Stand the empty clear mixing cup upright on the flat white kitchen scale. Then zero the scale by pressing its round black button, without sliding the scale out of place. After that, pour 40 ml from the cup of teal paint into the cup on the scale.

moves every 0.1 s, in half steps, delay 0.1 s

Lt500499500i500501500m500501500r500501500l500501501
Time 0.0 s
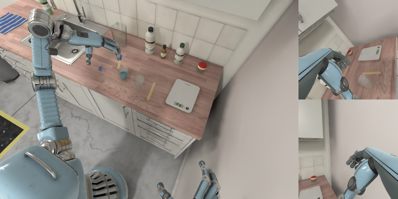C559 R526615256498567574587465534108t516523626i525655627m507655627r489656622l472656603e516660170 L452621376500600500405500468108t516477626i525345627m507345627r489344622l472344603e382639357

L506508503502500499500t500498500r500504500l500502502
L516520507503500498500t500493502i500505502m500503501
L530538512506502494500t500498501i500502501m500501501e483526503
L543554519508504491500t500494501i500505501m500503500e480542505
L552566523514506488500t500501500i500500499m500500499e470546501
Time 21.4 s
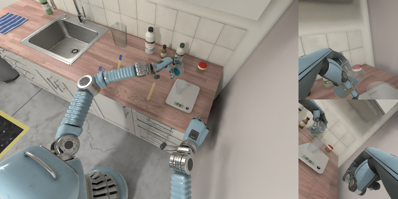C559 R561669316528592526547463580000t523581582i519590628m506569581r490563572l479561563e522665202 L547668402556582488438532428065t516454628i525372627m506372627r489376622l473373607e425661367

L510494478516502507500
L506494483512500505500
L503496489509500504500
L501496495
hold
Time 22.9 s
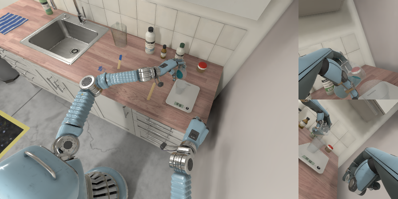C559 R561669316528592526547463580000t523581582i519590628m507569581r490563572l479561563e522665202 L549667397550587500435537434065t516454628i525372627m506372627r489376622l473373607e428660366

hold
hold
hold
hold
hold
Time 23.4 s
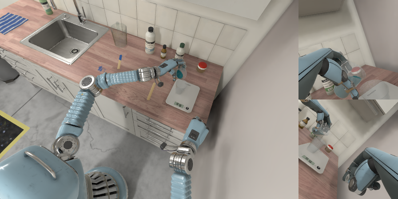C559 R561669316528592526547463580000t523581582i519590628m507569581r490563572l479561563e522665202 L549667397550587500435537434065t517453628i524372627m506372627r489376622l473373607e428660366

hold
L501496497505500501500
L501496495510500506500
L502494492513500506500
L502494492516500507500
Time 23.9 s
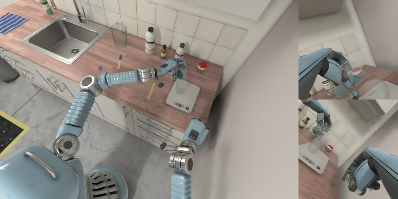C559 R561669316528592526547463580000t523581582i519590628m507569581r490563572l479561563e522665202 L550667397548587503434539435065t517453628i524372627m506372627r489376622l473373607e429660366

L502494492518500508500
L502494492518500508500
L502494492516500507500
L502494492516500507500
L503494489517500509500
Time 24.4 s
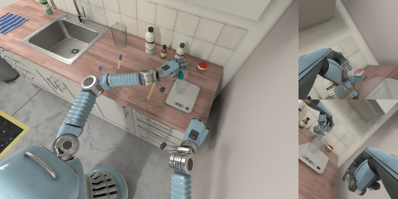C559 R561669316528592526547463580000t523581582i519590628m507569581r490563572l479561563e522665202 L550665396542589517431544442065t517453628i524372627m506372627r489376622l473373607e431660366

L503494489518500508500
L502494492517500506500
L501496495515500505500
L501496495510500506500
L500498496507500505500
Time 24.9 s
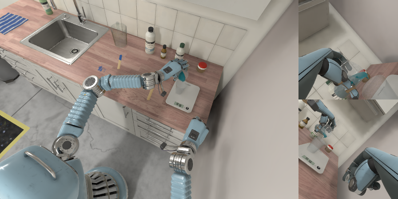C559 R561669316528592526547463580000t523581582i519590628m507569581r490563572l479561563e522665202 L551664394536588531428548449065t517453628i524372627m506372627r489376622l473373607e433660365

hold
L499498498t499497500
hold
hold
L499496498505500501500
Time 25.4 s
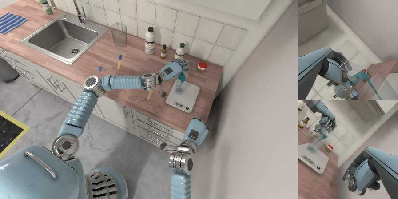C559 R561669316528592526547463580000t523581582i519590628m507569581r490563572l479561563e522665202 L551664394534588534427548451065t517453628i524372627m506372627r489376622l473373607e433660365

L501496497508500502500
hold
hold
hold
L499498498504500502500
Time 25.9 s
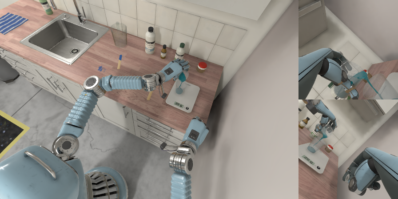C559 R561669316528592526547463580000t523581582i519590628m507569581r490563572l479561563e522665202 L551664394533587537427549452065t517453628i524372627m506372627r489376622l473373607e434660365

L500498496506500503500
hold
L499498498503500501500
hold
hold
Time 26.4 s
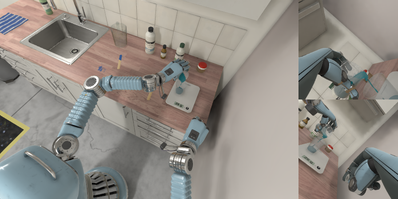C559 R561669316528592526547463580000t523581582i519590628m507569581r490563572l479561563e522665202 L551664394532586540426549454065t517453628i524372627m506372627r489376622l473373607e434660365

L499498498503500501500
L501498497506500503500
hold
hold
hold
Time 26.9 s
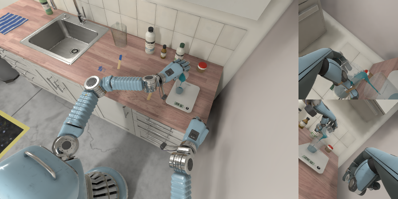C559 R561669316528592526547463580000t523581582i519590628m507569581r490563572l479561563e522665202 L551664393531585543425549455065t517453628i524372627m506372627r489376622l473373607e435660365

hold
hold
hold
hold
hold
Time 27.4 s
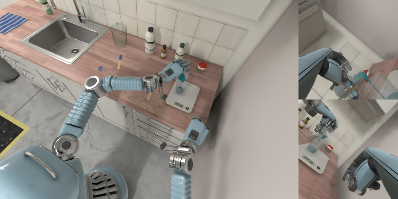C559 R561669316528592526547463580000t523581582i519590628m507569581r490563572l479561563e522665202 L551664393531585543425549455065t517453628i524372627m506372627r489376622l473373607e435660365

hold
hold
hold
L498500501495500499500
L497500502488500495500e494492501
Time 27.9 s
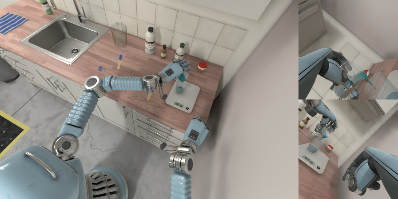C559 R561669316528592526547463580000t523581582i519590628m507569581r490563572l479561563e522665202 L551664394531585543425549455065t517453628i524372627m506372627r489376622l473373607e435660365

L496500505483500491500
L495500507478500490500
L493502511474500487500
L492504514470500485500
L492506514469500486500
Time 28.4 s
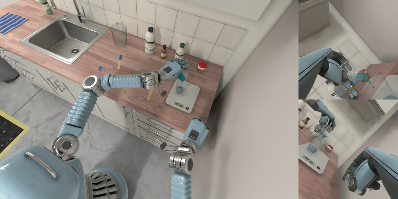C559 R561669316528592526547463580000t523581582i519590628m507569581r490563572l479561563e523665202 L551665395538589527429546447065t517453628i524372627m506372627r489376622l473373607e432659365

L492506514469500486500
L494506513468500484500
L492510514468500484500
L485510522469500486500
L477510536469500486500
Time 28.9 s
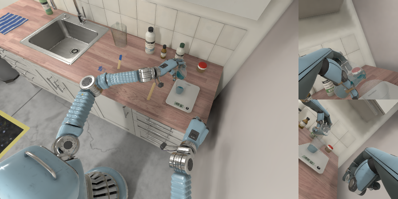C559 R561669316528592526547463580000t523581582i519590628m507569581r490563572l479561563e523665202 L549667397551586499435537433065t517453628i524372627m506372627r489376622l473373607e428661366

L473508541469500486500
L472510539469500486500
L473510537469500486500
L470510536469500486500e475496501
L463510533468498484500
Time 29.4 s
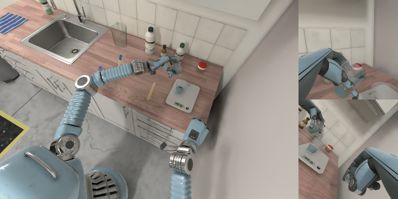C559 R561669316528592526547463580000t523581582i519590628m507569581r490563572l479561563e523665202 L543670407562574474439524424065t516453628i524372627m506372627r489376622l473373607e421661367

L455510530468498484500t498497500
L449514527467498487500
L443512521469498486500
R499498498 L434508513474496487500
Re502500499 L430508506478496490500e436476493
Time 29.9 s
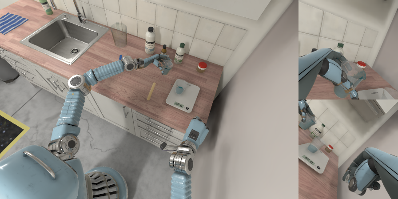C559 R561669316527592526547463580000t523581582i519590628m507569581r490563572l479561563e522664202 L531672414572553455443507418065t515453628i524372627m506372627r489376622l473373607e411661368

L434506501484498493500e441474490
L444502500491498496500e452474489
L451498496t501497500e456482488
L455502494498498501500e457496490
L444500495498496501500e448512491
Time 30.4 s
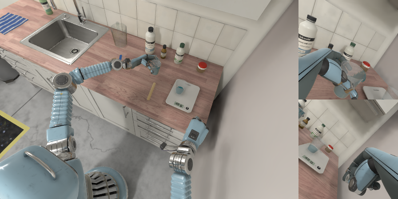C559 R561669316527592526547463580000t523581582i519590628m507569581r490563572l479561563e523664202 L514673415576542451446501416065t515453628i524372627m506372627r489376622l473373607e395655365

L429500497500496500500e435530487
L419500500500496500500
R500498500 L412500500500494500500
L404500498500494500500
L401500497500494500500
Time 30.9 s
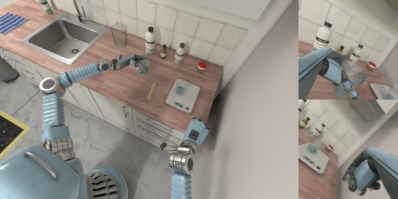C559 R561669316527592526547463580000t523581582i519590628m507569581r490563572l479561563e523664202 L495673415579543455451500413065t516453628i524372627m506372627r489376622l473373607e378660360

R499500498 L404502498
L407508498500498500500e439544462
L414518499499496498500e449542465
R499498498 L430534499e460548467
L451550498498500501500e474546476
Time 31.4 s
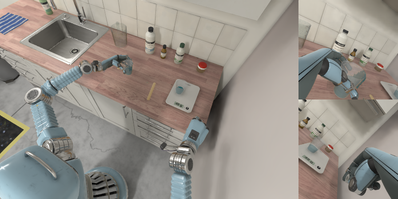C559 R561670316527592526547463580000t523581582i519590628m507569581r490563572l479561563e523665202 L469675415581542460455501410065t516453628i524372627m506372627r489376622l473373607e359670350

L474554499e487542482
L490546499e498532492
L496532498e499522494
R500500500 L499520498e501514497
Le503506501
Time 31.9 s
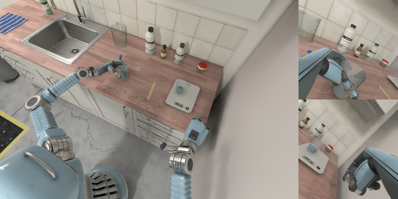C559 R561669316528592526547463580000t523581582i519590628m507569581r490563572l479561563e522664201 L462687415581542460456500410065t516453628i524372627m506372627r489376622l473373607e356680346

hold
L497500499
hold
hold
Lt500497500i500503500
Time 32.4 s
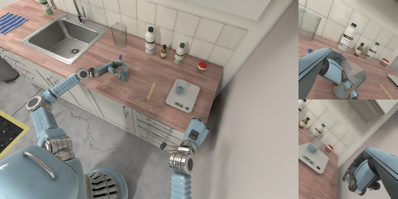C559 R561669316528592526547463580000t523581582i519590628m507569581r490563572l479561563e522664202 L462688415581542460455500410065t516453628i524372627m506372627r489376622l473373607e356681346

Lt500499500i500501500m500501500r500501500
Lt500501500i500499500m500499500r500499500l500499500
Lt500504500i500497500m500496500r500496500l500496500
Lt500506500i500494500m500493500r500493500l500493500
Lt500513499i500485500m500486500r500484499l500482500
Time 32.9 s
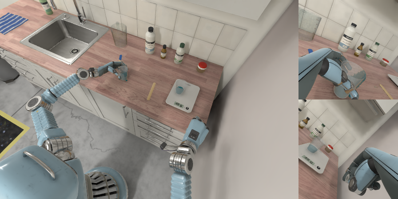C559 R561669316528592526547463580000t523581582i519590628m507569581r490563572l479561563e522664202 L462688415581542460455500410069t516455628i524370627m506370627r489374622l473372607e356681346

Lt500509499i500489500m500489500r500487500
Lt500504499m500495500r500490500l500492499
L497498499
L487492505
L473484513
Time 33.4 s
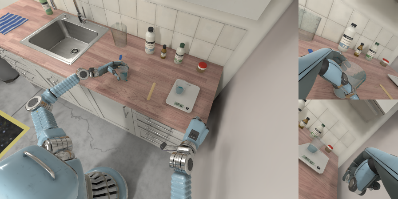C559 R561669316528592526547463580000t523581582i519590628m507569581r490563572l479561563e522664202 L462688415581542460455500410092t516466627i525357627m506357628r489357622l472354606e356681346

L460474519
L451462524
L451450524e496484500
L458444520e499476505
L470446515e501478506
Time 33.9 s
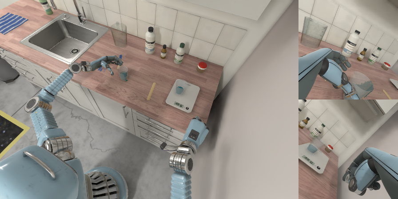C559 R561669316528592526547463580000t523581582i519590628m507569581r490563572l479561563e522664202 L451680421581542460456500410092t516465627i525357627m506357628r489356622l472354606e355681345

L476452511e501478506
L485464506
L490476503
L495488503
hold
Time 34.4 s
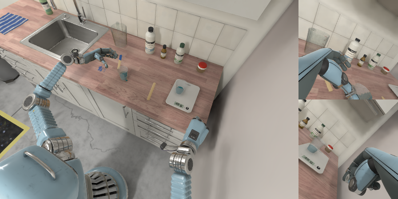C559 R561669316528592526547463580000t523581582i519590628m507569581r490563572l479561563e522664202 L445668424581543460455500410092t516465627i525357627m506357628r489356622l472354606e355675347

hold
hold
Rt500500503i499504502m500500502
Rt499497519i499515504m499506515r500501504l500499502
Rt496479539i498540505m498529537r499510529l502500522
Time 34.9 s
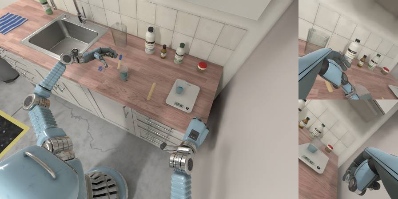C559 R561669316528592526547463580000t523581583i519591628m507569582r490563572l479561563e522664202 L445668424581542460455500410092t516465627i525357627m506357628r489356622l472354606e356675347

Rt494450539i503550500m497562543r497550552l498523549
Rt495450522i504535497m500567527r496575544l494570547
Ri503520496m501553507r498568518l492590514
Rt499488498i504513496m502526498r502543498l496560493
Rt499495499m501513498r502520496l499527486
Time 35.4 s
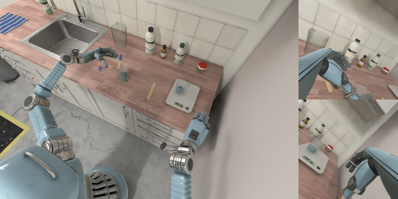C559 R561669316528592526547463580100t517528628i521646630m505643630r487634627l473628619e522664202 L445668424581542460455500410092t516465627i525357627m506357628r489356622l472354606e356675347

Rr501511497l500509493
Rt500497499
Rr500502499
hold
hold
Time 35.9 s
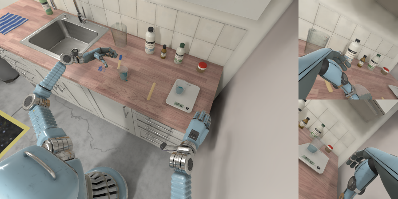C559 R561669316528592526547463580108t516523627i524655627m506655628r488656623l472655604e522664202 L445668424581542460455500410092t516465627i525357627m506357628r489356622l472354606e356675347

hold
hold
hold
hold
hold
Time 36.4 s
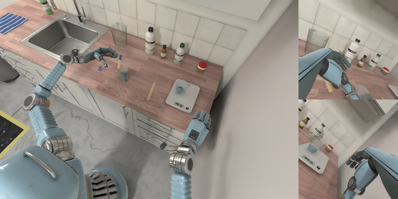C559 R561669316528592526547463580108t516522626i524655627m506655628r488656622l472655604e522664202 L445668424581542460455500410092t516465627i525357627m506357628r489356622l472354606e356675347

hold
hold
hold
hold
hold
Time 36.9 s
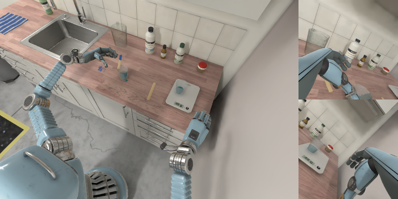C559 R561669316528592526547463580108t516522626i524655627m506655628r488656622l472655604e522664202 L445668424581542460455500410092t516465627i525357627m506357628r489356622l472354606e356675347

done
